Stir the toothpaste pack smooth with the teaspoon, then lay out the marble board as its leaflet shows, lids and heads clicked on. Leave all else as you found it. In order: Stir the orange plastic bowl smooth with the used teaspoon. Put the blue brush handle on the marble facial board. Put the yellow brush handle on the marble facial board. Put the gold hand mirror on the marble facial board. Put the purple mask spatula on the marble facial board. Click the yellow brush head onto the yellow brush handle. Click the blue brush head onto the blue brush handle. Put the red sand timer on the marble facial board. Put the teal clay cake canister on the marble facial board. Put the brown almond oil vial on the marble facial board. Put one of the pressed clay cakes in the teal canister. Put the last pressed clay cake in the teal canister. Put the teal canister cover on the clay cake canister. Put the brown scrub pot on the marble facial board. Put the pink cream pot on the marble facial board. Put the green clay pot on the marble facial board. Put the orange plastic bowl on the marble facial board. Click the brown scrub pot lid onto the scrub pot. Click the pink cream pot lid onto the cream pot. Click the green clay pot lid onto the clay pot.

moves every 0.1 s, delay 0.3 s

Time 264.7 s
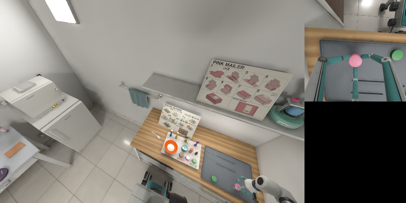C549 R674778258500600500438500578039t500475699i523513699m477514699e637662187

R436498538500482501500
R435498539500481501500
R436498538500481500500
R436498539500481500500
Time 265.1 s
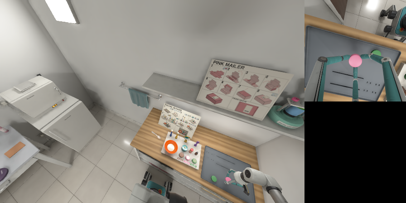C549 R657774268500600499423500564039t500475699i523513699m477514699e638663190

R436498539500481501500e508509541
R435499538500481501500
R436499538500481501500
R436499538500481500500
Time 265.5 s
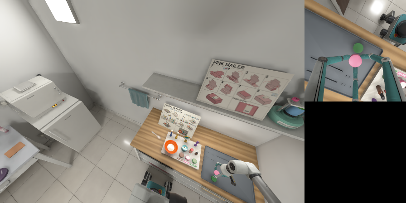C549 R637774281500600500412500547039t500475699i523513699m477514699e640666199

R436498538500481500500t500512497i482492495
R436498539500481500500
R436498538500481500500e495511560
R438500537500482500500e492510560
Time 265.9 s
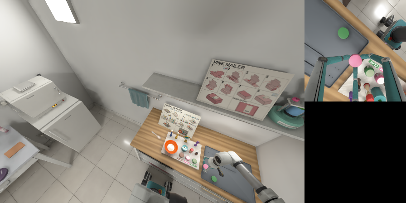C549 R617774293499600499404500528039t500475699i523513699m477514699e642669214

R442501534500483500500e489509558
R455505526500487500500
R470509517501491500500
R484508508501495501500
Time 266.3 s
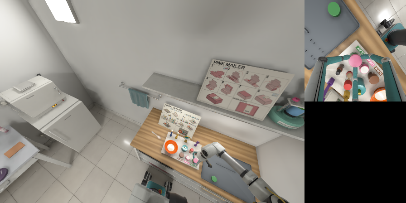C549 R598774305500600499400500507039t500475699i522513699m477514699e641673234

hold
hold
hold
hold
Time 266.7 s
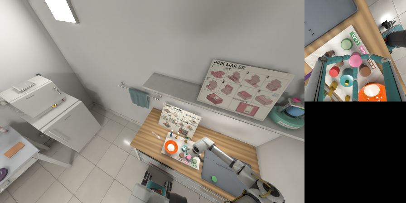C549 R587776311500600499400500495039t500475699i522513699m477514699e639676245

R499499499500500499500
hold
R498500499
R498502499499500499500
R498504499499500498500
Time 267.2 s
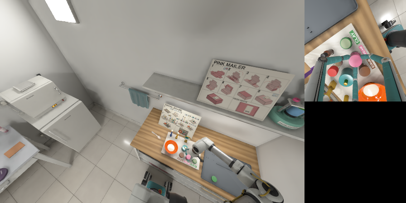C549 R586777312499600499400499494039t500475699i522513699m477514699e639676246

R498506499
R498506499
R498505499
R499504499
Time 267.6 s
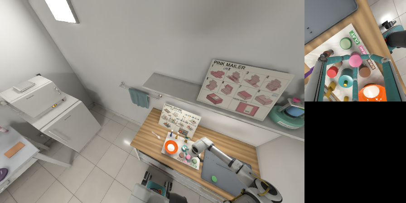C549 R586778311501600499400501494039t500475699i522513699m477514699e638676247

R499504499
R499504499i483490495m519490494
R499503499
hold
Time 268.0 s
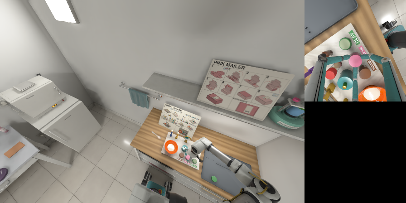C549 R586780311501600498400501494039t500475699i522513699m477514699e638677248

R499501499
hold
R499499500
hold
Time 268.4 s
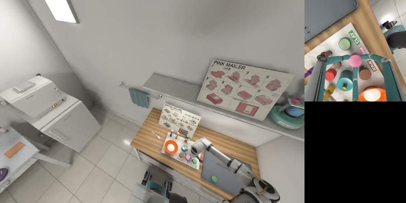C549 R586781311501600498400501494039t500475699i523513699m477514699e638678248

hold
hold
R499499499i482492495
hold
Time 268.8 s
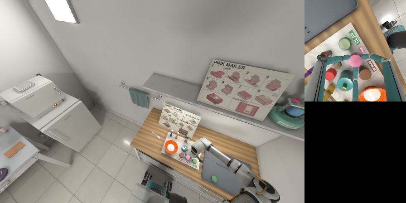C549 R586780311501600498400501494039t500475699i523513699m478514699e638678248

Rt500511497m517490494
Rt500505499i492496498m509495498
Rt500499500i500499500m501500500
Ri501500500m500501500
Rt500499500i502501500m499501500
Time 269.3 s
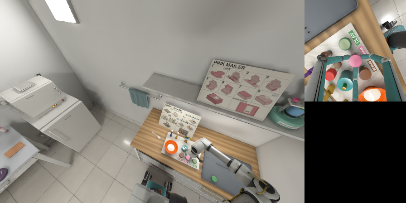C549 R586780311501600498400501494039t500475699i522513699m477514699e638678248

Rt500498500i502501500m499501500
Rt500497500i503502500m497501500
Rt500497500m497502500
Rt500497500m498501500
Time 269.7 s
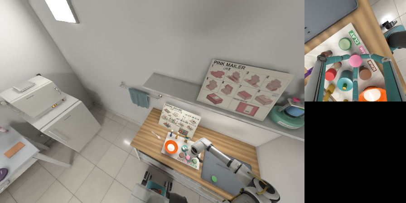C549 R586780311501600498400501494043t500473699i525514699m476515699e638678248

Ri501501500m499500500
Rt500498500m499500500
hold
Rm499500500
R498496499
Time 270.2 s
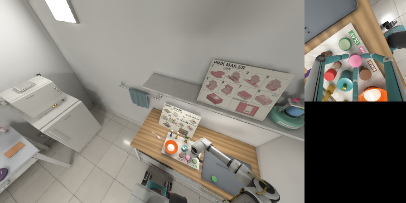C549 R586781311501600498400501494051t500468699i528516699m472517699e638678248

R498492499t500500501
R498489499501500501500
R498488499
R498490499t500505500i495497501m505497500
R498493499t500511500i491495501m510494500
Rt500513500i490494500m510494500
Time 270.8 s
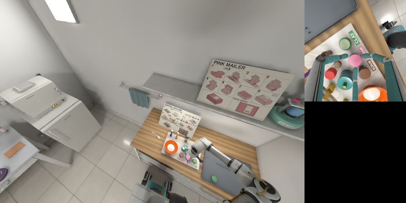C549 R586779311501600499400501494052t500467700i528516699m472517699e638677247

Rt500507500i495497500m505497500
R499501500t500505498i493496498m506496498
R499505500t500503500i497499500m502499500
R498508500t500503499i497498499m502499499
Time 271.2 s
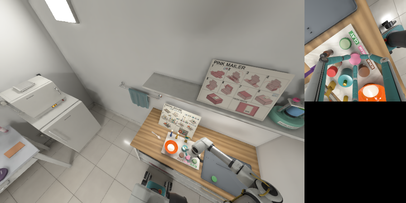C549 R586777311500600499400500494032t500478700i520511700m480511700e638676246

R498509499t500507499i493496498m507496498
R498511499t500500501i499500500m500500501
R499514499t500505499i494497499m505497499
R498514499t500510497i490494497m509495497
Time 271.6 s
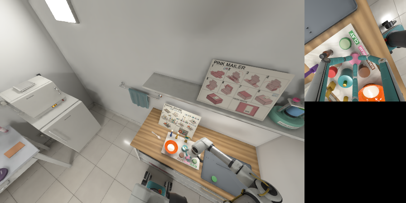C549 R586778311500600499400500494022t500483699i515509699m484509699e638677246

Rt500512496i486491495m513492495
hold
R496511498t500508499i493496498
Rm506498499
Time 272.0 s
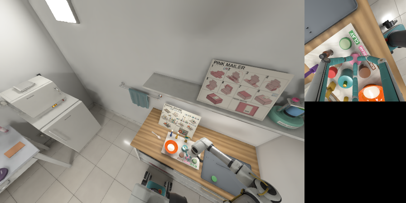C549 R587779312501600500400501495012t500485697i509506697m490506697e639677248

Rt500506500i495498499m505499499
Rm504499499
R496504498t500504501i497500500m502500500
R496494498t500499502i503503502m497503502
R498487496500501501500t500489504i513509504m487509504
R502483494500504501500t500482503i520513504m481512504
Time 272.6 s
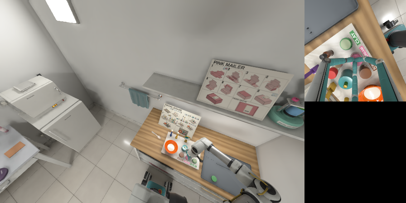C549 R587779313502600500400502495000t500490695i504501695m495501695e638678248

R514482486500510501500t500478501i521512502m480512502
R528485475500517500500t500486501
R541490465500523500500t500494500m494504500
R549493458500527500500i502501500
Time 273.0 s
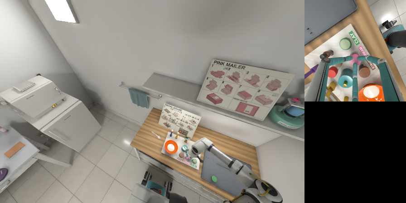C549 R586776311501600500400501496026t500479699i516509699m483509699e638677245

R553496455500529500500e508483431
R554498454500530500500
R555498454500530499500
R554499454500530499500
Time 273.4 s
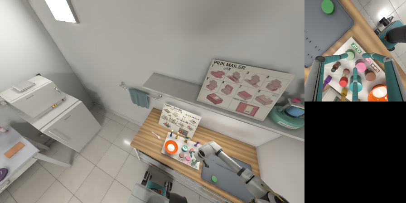C549 R597773302500600500401500517054t500466699i529517699m471517699e642673231

R555499454500530499500
R555500454500530500500
R551508457500530500500
R544519462500528500500
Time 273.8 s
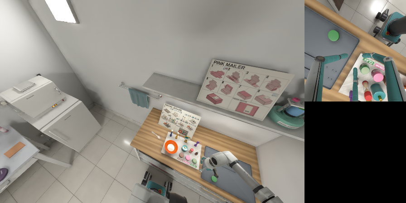C549 R614773288500600500412500547055t500466699i529517699m471517699e642668210

R532526472500524499500
R520527483500518499500
R509520492500511499500
hold
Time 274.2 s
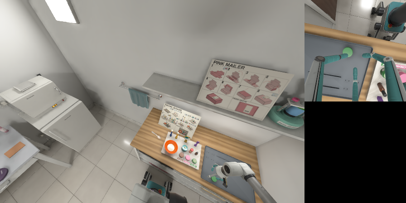C549 R631775275500600500432500573055t500466699i529517699m471517699e640665195

R500504499
hold
hold
hold
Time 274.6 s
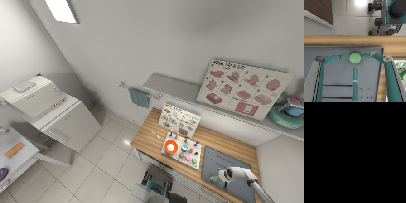C549 R636782271500600500444500583055t500466699i529517699m471517699e639665194

hold
R498500500
R498507500
R497514500500500501500
R497516500
R498513500
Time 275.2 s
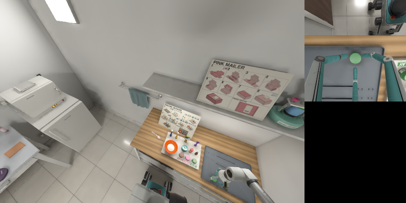C549 R636783271501600500445501583055t500466699i529517699m471517699e639665194

R499508500
R499503499
hold
Rt500503500i498499500m502499500
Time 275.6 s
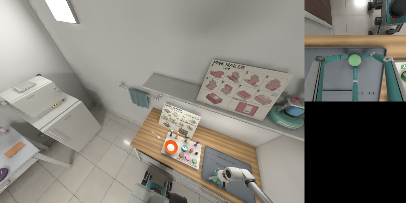C549 R636788271500600500445500583055t500466699i529517699m471517699e640667196

Rt500505500i496498500m504498500
hold
Rt500505500i496498500m504497500
Rt500505500i496498500m504497500
Rt500505500i496498500m504497500
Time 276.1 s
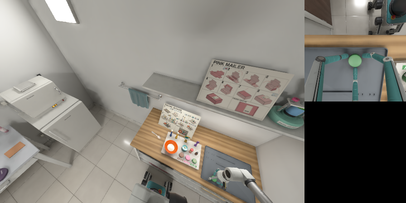C549 R636789271500600500445500583050t500469699i527516699m473516699e640667197

Rt500499500i500500501m500500499
Rt500505498i494496498m507496498
Rt500511497i487492496m514492496
Rt500515496i482489494m518489495
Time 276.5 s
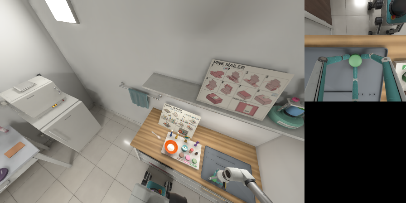C549 R636789271500600500445500583042t500473700i524514700m476514700e640667197

hold
hold
hold
hold
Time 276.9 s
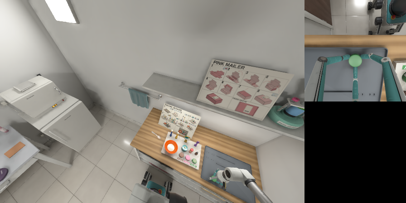C549 R636789271500600500445500583039t500474699i522513699m477514699e640667196

hold
R499499499
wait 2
R498492499
R497484501500499500500
R492469506500495500500
R485459512500490500500
R473460525500485500500
R461470535499482500500
R452482544499481499500e509509543
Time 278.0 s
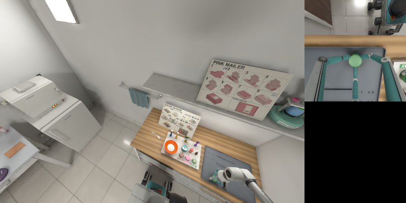C549 R635785271499600500443500582039t500474699i522513699m477514699e639666195

R449491548499481499500m516488495e509510553
R447495549499481499500
R447498548500481500500
R448499547500482500500
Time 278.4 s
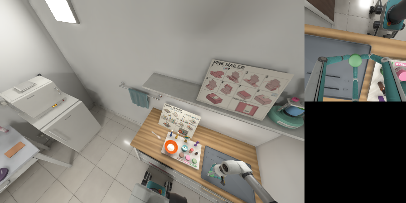C549 R626775281500600499430500572039t500474699i522513699m477514699e641667201

R452502543500483500500
R463505533500487500500
R475509521500491500500
R487508510500495500500
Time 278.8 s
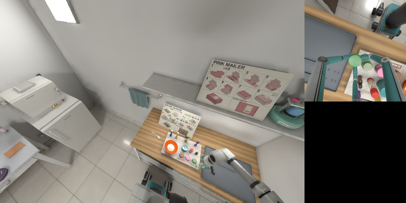C549 R610774296501600499417501556039t500474699i522513699m477513699e643670220

hold
hold
hold
hold
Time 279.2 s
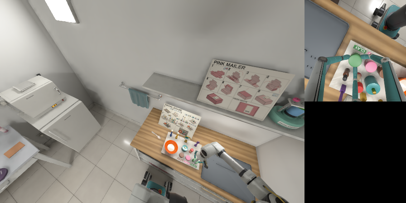C549 R601776304501600498411502545039t500474699i522513699m477513699e642674232

hold
R499501499501500500500
R499503499502500501500
R499505499
R499505500
R498505500t500513497i485489494m517489495
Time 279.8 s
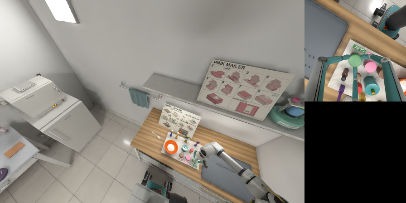C549 R600777304501600499410501545039t500474699i522513699m477513699e641674233

R498504500
R498504499
R499504499
hold
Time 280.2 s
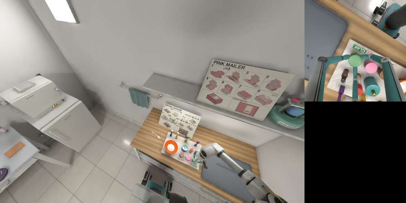C549 R600779305500600500410500545039t500474699i522513699m477513699e641675232

hold
hold
Rt500508498i491494497m510494497
R499498500t500501500i498499500m502499500
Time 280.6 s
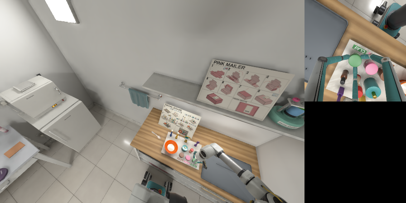C549 R600781304500600500410500545039t500474699i522512699m477513699e641675233

Rt500499500i501500500m499500500
Rt500499500i501501500m499500500
R498495499t500498500i501501500m498501500
R498490499t500498500i502501500m498501500
R498488499t500496500i503501500m497502500
R498488499t500502500i498499500m502499500
